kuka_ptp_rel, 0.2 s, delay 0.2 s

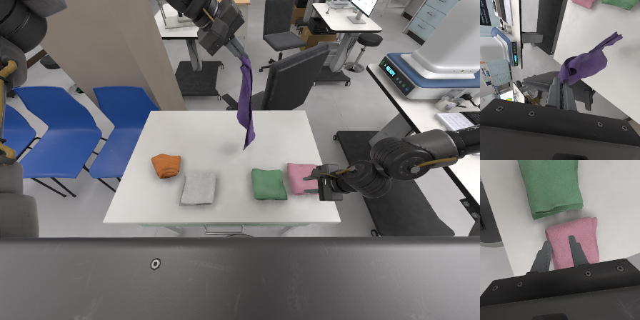R joints 102 53 -143 144 -26 -40 58, 358 -251 883, 31 31 -90, 94 0 33, 34. L joints 111 19 -89 84 -56 17 -4, 621 -11 1205, 25 -61 -75, -6 77 -64, 3. Torso joints 752. Base. Camera 119 0 1434, 53 0 -85, 0 -100 0

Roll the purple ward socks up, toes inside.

R: PTP_REL {A1 -0.03, A2 0.20, A3 0.01, A4 -0.07, A5 0.06, A6 0.13, A7 -0.24}
L: PTP_REL {A1 -0.53, A2 -1.48, A3 0.52, A4 0.77, A5 0.16, A6 -3.09, A7 3.42}
L: GRIP(1.5)
